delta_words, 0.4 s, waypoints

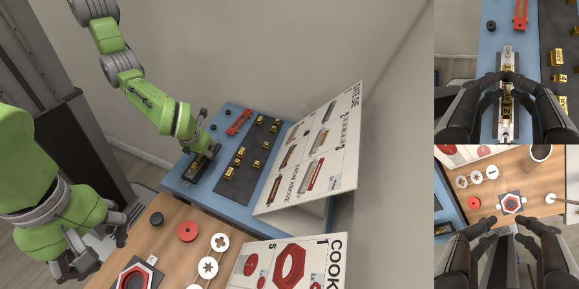R -188 374 117, 5 100 1, -64 4 -76, 30, tips 18 -23 147, 18 22 146, -18 22 146, -18 -23 147. L -34 513 471, 22 87 45, 89 0 -45, 0, tips 18 6 146, 18 -8 146, -18 -12 147, -18 15 146. Base. Camera 566, 1 72 69, 100 -2 0

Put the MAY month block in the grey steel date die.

R right 0 open 1i500501500m500501500r500500500 L up 4 open 26t500515500i500487501m500492500r500505500 B500500500
